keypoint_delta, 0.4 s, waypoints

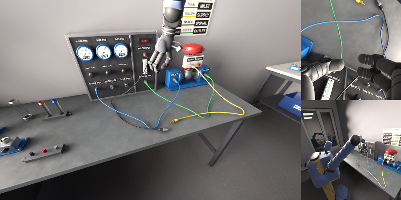R 53 240 613, -15 98 14, -68 0 -73, 26, tips 0 -25 159, 15 23 160, -15 23 160. Base. Head -3 36. Camera 523, 0 59 81, 100 0 0

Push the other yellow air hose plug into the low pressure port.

R554566453467500488505500476t500499500i500500500m500501500 B500500500 E501500
